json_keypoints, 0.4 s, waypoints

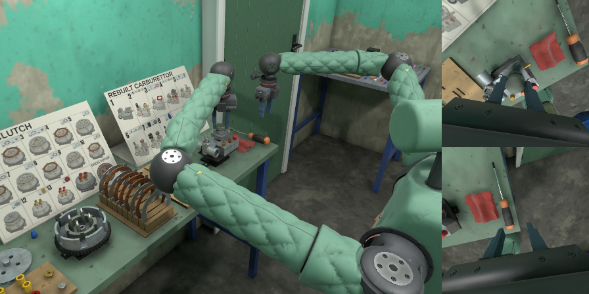R 732 -369 972, 0 0 -100, -2 -100 0, 46. L 802 -155 974, 0 0 -100, -75 -66 0, 37. Base. Camera 49 835 1626, 52 -68 -52, -79 -61 2
{"right": {"points": [732.1, -368.4, 1092.0, 732.7, -335.7, 972.0, 731.7, -401.5, 972.1]}, "left": {"points": [802.1, -154.9, 1093.6, 780.6, -173.6, 973.6, 823.4, -136.0, 973.5]}, "base": [0.0, 0.0, 0.000]}

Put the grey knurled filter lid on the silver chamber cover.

{"right": {"points": [732.0, -368.5, 1092.1, 732.7, -335.7, 972.1, 731.7, -401.5, 972.1]}, "left": {"points": [801.6, -154.7, 1093.8, 774.7, -174.8, 973.8, 828.1, -134.4, 973.8]}}
